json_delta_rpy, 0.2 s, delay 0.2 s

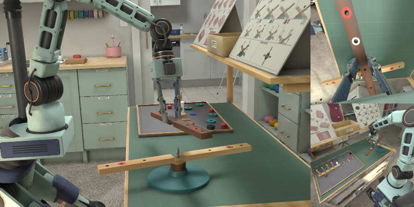R 468 -174 896, 6 -27 -96, 98 22 0, 31. Base. Camera 336 -1324 1204, 7 97 -22, 100 -8 -4

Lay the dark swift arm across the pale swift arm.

{"arm": {"position": {"x": -4.4, "y": -45.1, "z": -7.9}, "rotation": {"roll": 2.2, "pitch": 0.6, "yaw": 0.6}, "grip": 0.13}}
